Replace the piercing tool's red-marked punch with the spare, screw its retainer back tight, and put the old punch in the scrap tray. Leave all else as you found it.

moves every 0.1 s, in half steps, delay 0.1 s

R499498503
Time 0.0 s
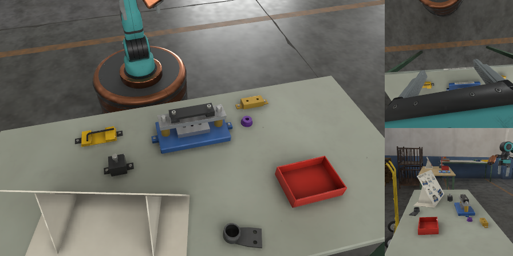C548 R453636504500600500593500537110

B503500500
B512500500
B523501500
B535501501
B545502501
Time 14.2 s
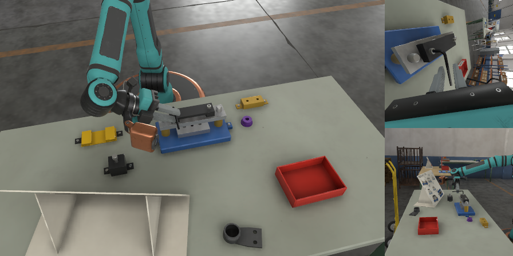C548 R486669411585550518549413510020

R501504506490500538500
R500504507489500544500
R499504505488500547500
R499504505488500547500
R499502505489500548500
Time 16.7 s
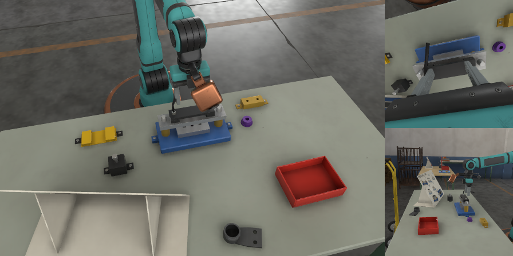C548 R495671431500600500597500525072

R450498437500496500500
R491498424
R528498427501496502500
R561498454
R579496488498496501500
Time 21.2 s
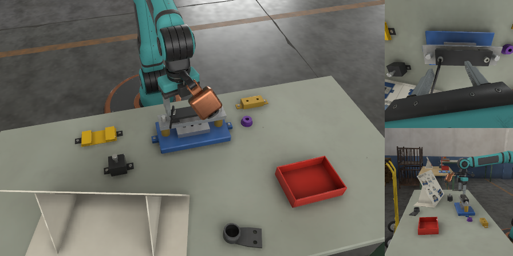C548 R490670419500600500589500546072

R518496503
hold
hold
hold
hold
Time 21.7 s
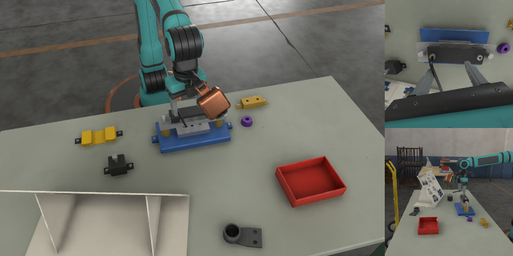C548 R494670419500600500588500547072

hold
hold
R497498502
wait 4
R463498501
R434500502503500501500
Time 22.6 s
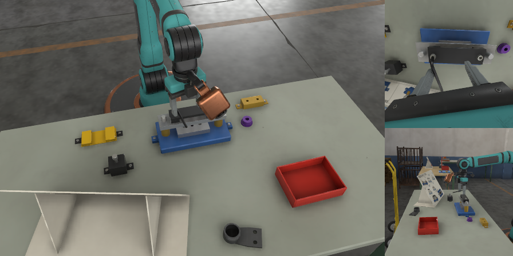C548 R493670419500600500588500547072

R429500505513500506500
R452500510524500513500
R479500508524498513500
R494498506
hold
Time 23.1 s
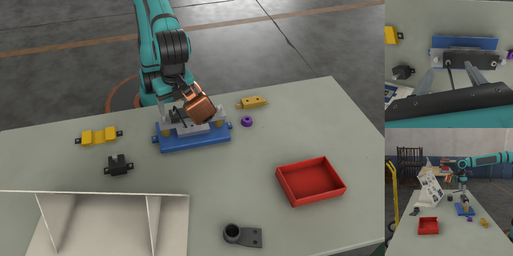C548 R484670420495599510588500547072

R499496503502500503460
R499498503501500502460
R501498502500500500460
R499498503500500500460
R499498503500500500476
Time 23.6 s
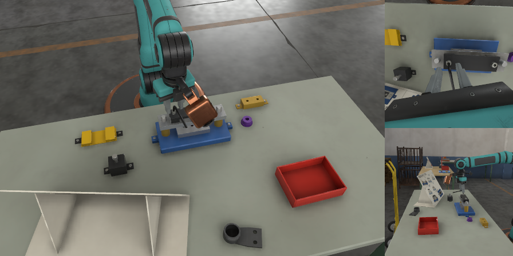C548 R484670420493599513588500548024

hold
hold
hold
R498496504486500492500
R497492507473500486500
R501482509473498486500
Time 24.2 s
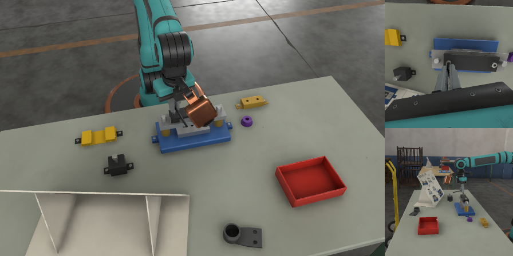C548 R484670420494599512588500548005

R510472508483492491500
R527468510493480497500
R542470512499468498500
R553476515500460500500
R558482519500456500500
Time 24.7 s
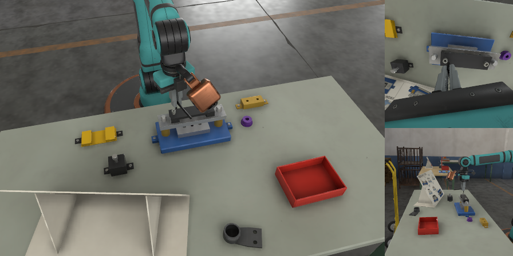C548 R487666422500600500583500555005

R562488519500454500500
R562492519501454497500
R562494519501454497500
R562496519501456497500
R561496517500456500500
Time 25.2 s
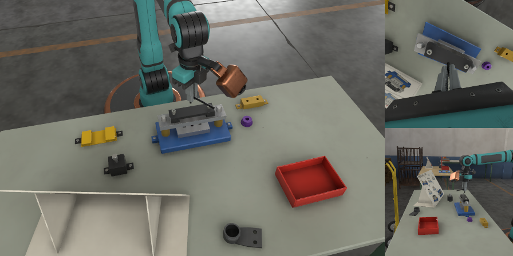C548 R499664425500600500562500579005

R561498517500456500500
R554504516500456500500
R546510514500456500500
R529510510502468499500
hold
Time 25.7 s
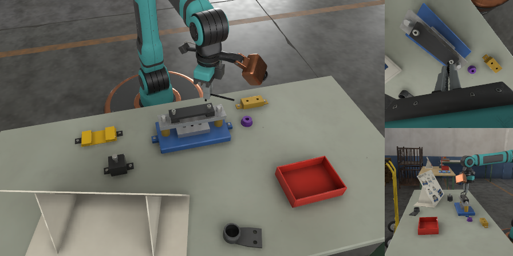C548 R510664428499600500535500594005

hold
hold
hold
R498506501499502498500
R498516501497504499500
R498522501
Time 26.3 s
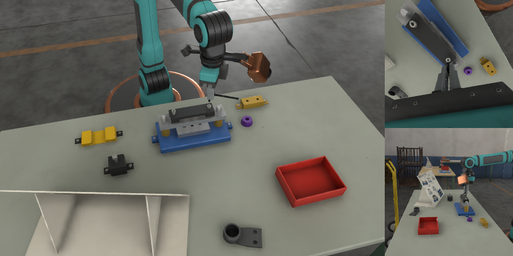C548 R512666428500600501527500596005

R498520501
R498514501500502500500
R498510501
R499508503
R499506503
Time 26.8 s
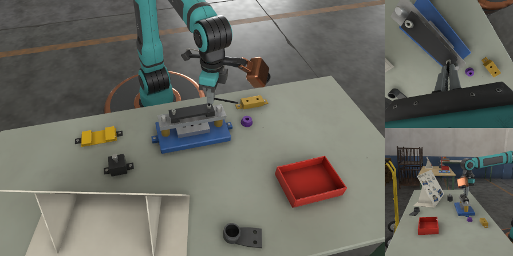C548 R512670428500600500529500596005

R499504503
R499504503
hold
hold
hold
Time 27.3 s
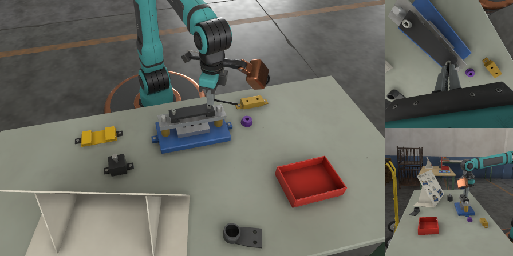C548 R512671428500600500529500596005

R498500501
R498500501500500500515
hold
hold
hold
R502498503500500500517
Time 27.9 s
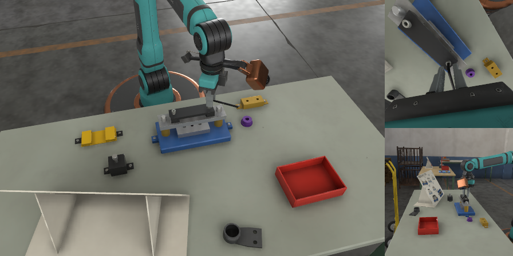C548 R512671428500600500529500596020

R511498510
R521498515500500500517
R528496520
R532496523500500500517
R533496524
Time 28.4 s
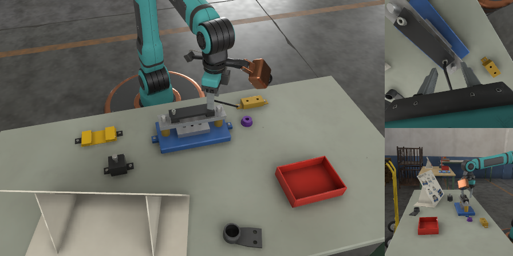C548 R515671430500600500530500596054

R532498525
R526498528
R521498534500498500500
R511496545500496500500
R499496557
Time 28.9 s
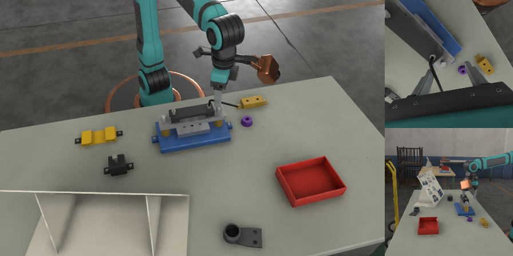C548 R521671435499600500529500596072

R475496567501496497500
R445496561501496497500
R425496534
R416498499500496500500
R430498461
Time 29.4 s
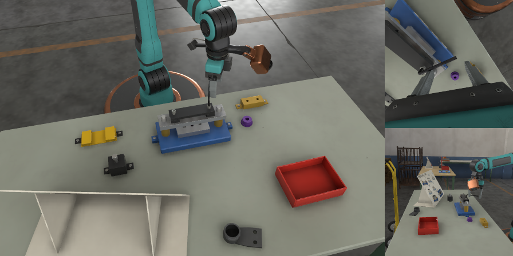C548 R515671445500600500526500596072

R453498433501496502500
R495498421
R531498428500496500500
R563498457498496501500
R578498493
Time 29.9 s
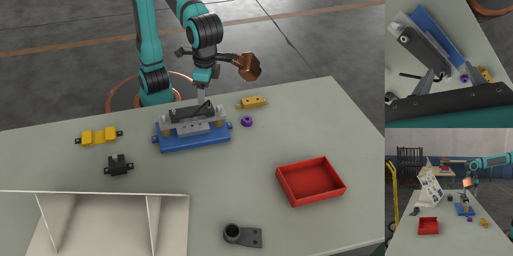C548 R508671434500600500524499597071

R572496534498496501500
R551496565
R511496580499496498500
R473496579501496497500
R440496555502496499500
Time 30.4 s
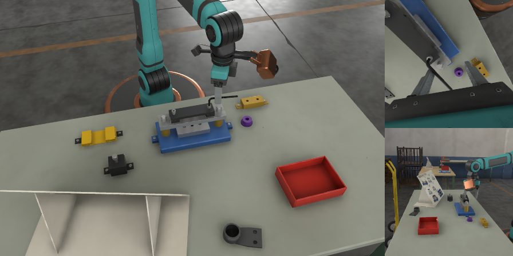C548 R520671439499600500522501598072

R418498523502496499500
R420498480500496500500
R436498448500496500500
R475498427
R511498421
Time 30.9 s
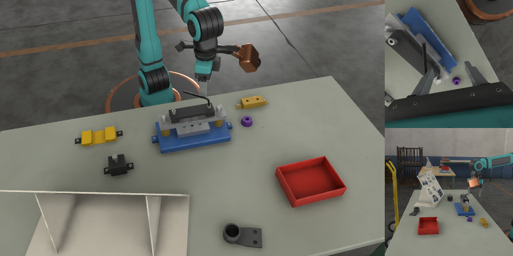C548 R507671443500600500519500598072

R548498441500496500500
R573498470
R577496512498496501500
R565496550498496501500
R531496575
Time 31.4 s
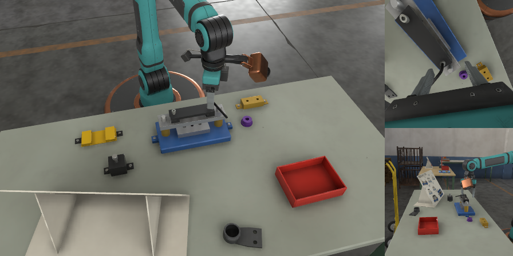C548 R515671432500600500517500599072

R495496585500496500500
R455498569
R428496543502496499500
R418498500
R426498465500496500500
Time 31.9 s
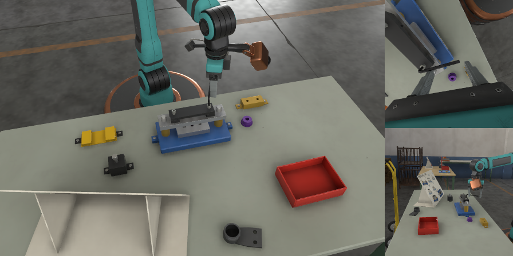C548 R514671445500600500514500599072

R454498434500496500500
R488498421
R531498430500496500500
R562498451
R576498491498496501500
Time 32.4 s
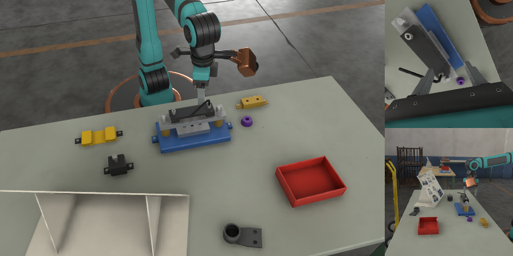C548 R507670435500600500511500599071

R575496527498496501500
R550496563
R516496581499496498500
R475496578
R441496561502496499500
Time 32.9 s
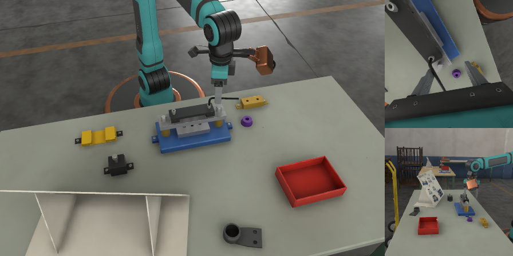C548 R519670439499600500509501600072

R421496524502496499500
R419498486502496499500
R439498448500496500500
R469498425
R509498422498496501500
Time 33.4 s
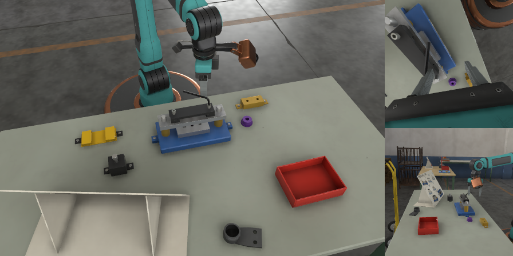C548 R506670443501600500506500600072

R543498435
R562498463500496500500
R567496490500496500500
R556498515500496500500
R544496530500496500500
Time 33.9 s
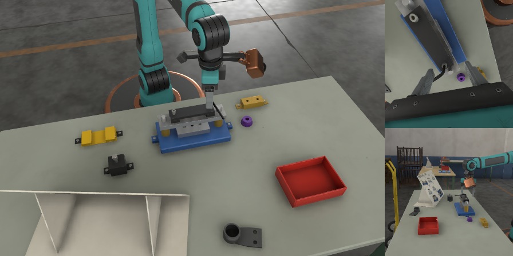C548 R513670431500600500504500600072

R527498533
R516498527
hold
hold
R499498505
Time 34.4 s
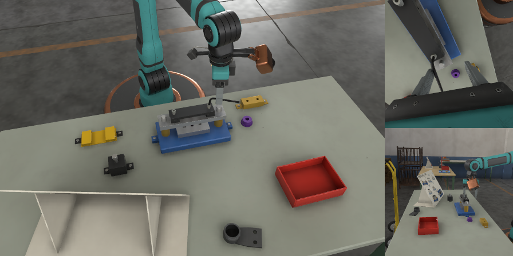C548 R519670436500600500502500600072

hold
hold
hold
R481492469
R468486442499498503500
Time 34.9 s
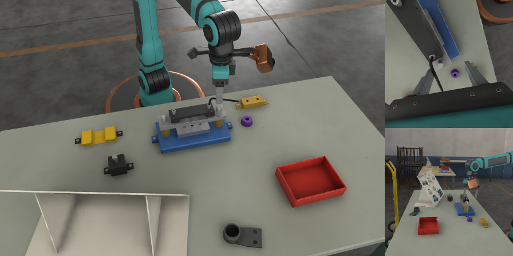C548 R519670437500600500502500600072

R462486441499498514500
R471490464499498529500
R484494489499500529500
hold
R497498502500500507500
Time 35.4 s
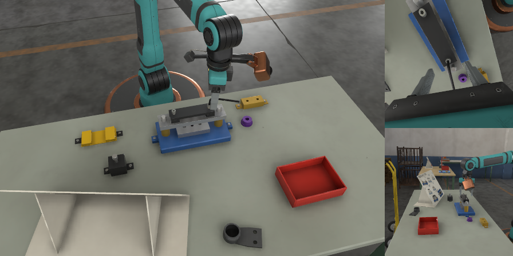C548 R514668429489599500501500600072

R498498501501500502460
R498498501500500500460
R498498501500500500460
R498498501500500500460
R499498503500500500474
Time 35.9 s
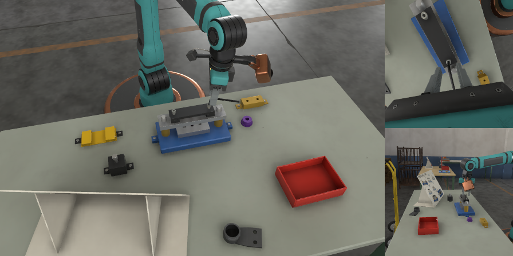C548 R513668429486599500501500600026

hold
hold
hold
R497496502500500484500
R495490503499500471500
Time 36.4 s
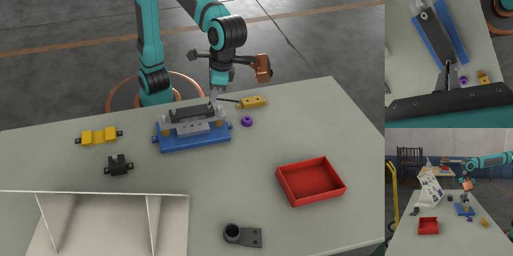C548 R513668429486599500501500600005

R502478511500498469500
R515466521500496481500
R546464545500492493500
R573472568501488497500
R592494583500486500500
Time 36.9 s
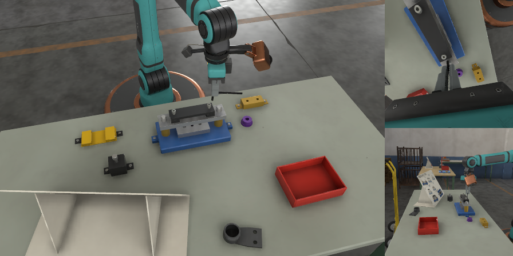C548 R517664433500600500499500600005

R595516588500484500500
R591544585500484500500
R586564581501484497500
R584576578501484497500
R581582577501484497500
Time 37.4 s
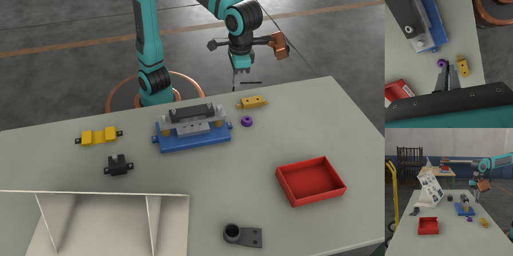C548 R535670449499600499488500599005

R574584570502484499500
R561578559502486499500
R540556539502490499500
hold
hold
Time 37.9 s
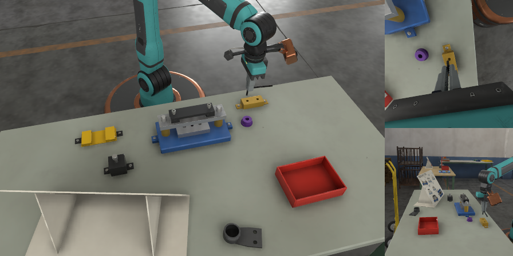C548 R548685460500600500478500598005

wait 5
R497498499
hold
hold
R500512500
R501524502
R501532502
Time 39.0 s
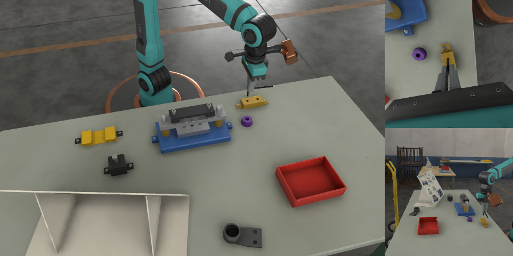C548 R549686461500600500478500598005

R501530502
R499526503
R498520501
R498512501
hold
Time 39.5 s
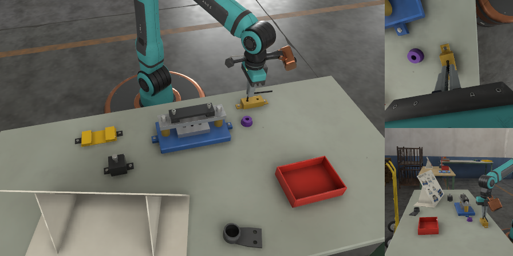C548 R549693461500600500478500598005

hold
hold
R498506501498500501500
R498516501
R498524501499500503500
R498524501499500503500
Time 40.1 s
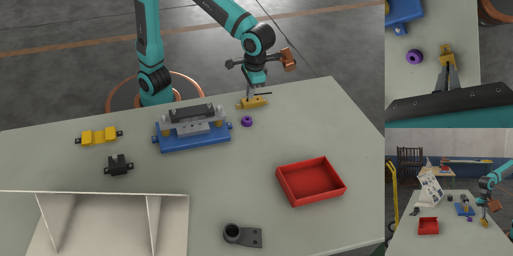C548 R549695461499600500478500598005

R498518501
R498512501498500501517
hold
hold
hold
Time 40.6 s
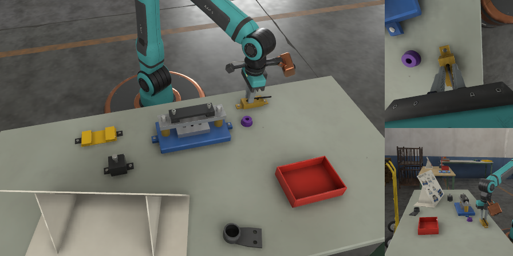C548 R549699461498600499478500598022

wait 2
R492472498
R484444493
R464418479
R444406466
R430402453
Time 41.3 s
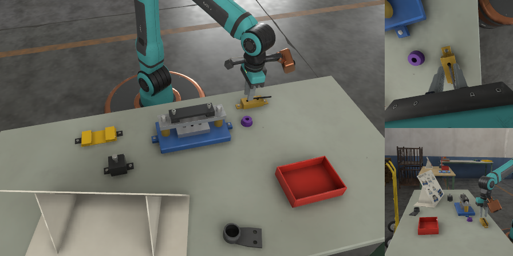C548 R547692460498600499478500598022

R422402449502500499536
R419404446
R415414444
R406436437
R399458432
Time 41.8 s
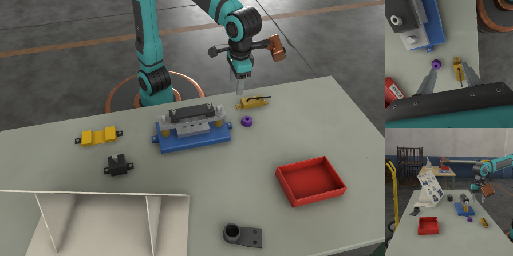C548 R533674450499600500478500598058

R391476428500500500500
R387486425
R385492425
R389496427
R401504436498500501500
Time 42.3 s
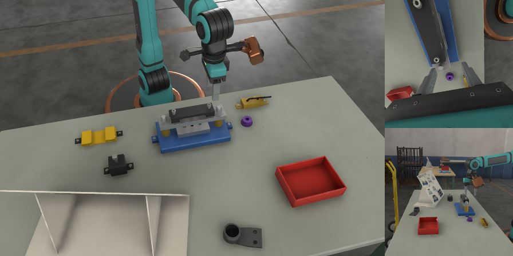C548 R512668435500600500478500597058

R421514450
R450514467
hold
hold
hold
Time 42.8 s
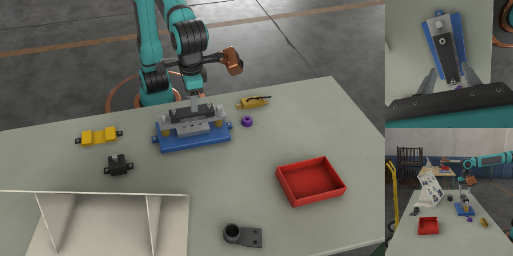C548 R497670425500600500478500597058

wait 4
R499498503
hold
hold
R499514503
R499530503
R499544503
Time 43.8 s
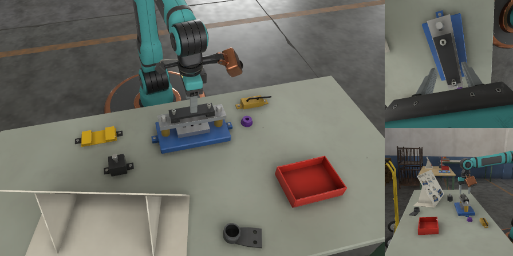C548 R497671425500600500478500597058

R499548503
R499542503
R499532503
R499520503499500498500
hold
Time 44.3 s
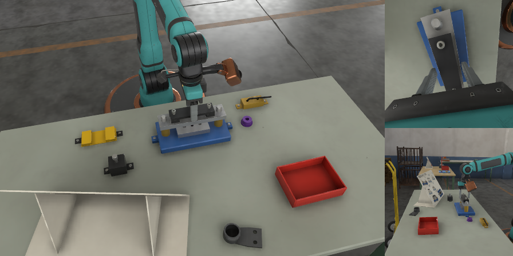C548 R497680425499600500478500597058

hold
R499498503500500500460
R500498500500500500460
R500498500500500500460
R500498500500500500490
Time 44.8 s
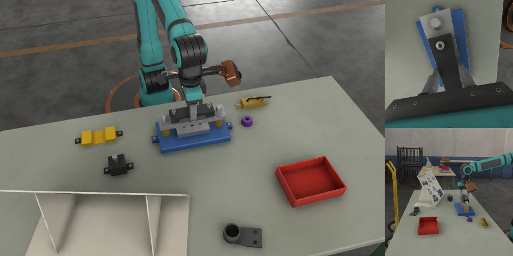C548 R497680425500600500478500597042

R499498503500500500490
R499498503500500500490
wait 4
R500492500
R500486500
R500480500
R499474503
R499472503
R499472503
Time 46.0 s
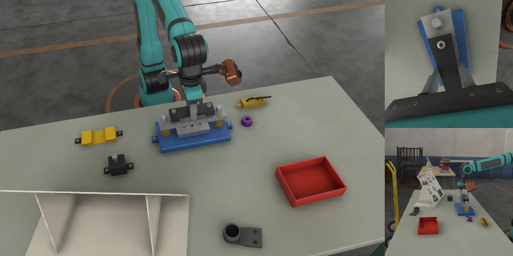C548 R497679425500600500478500597042

R498474501
hold
hold
hold
hold
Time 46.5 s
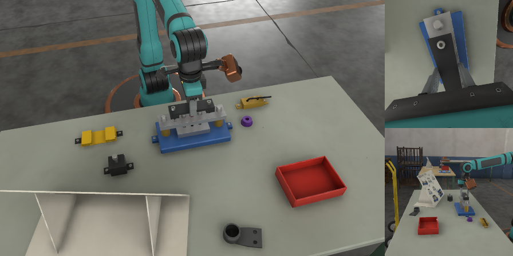C548 R497676425500600500478500597042

R493474532
R487458564
R477466598
R474496611
R473546607
R478586592
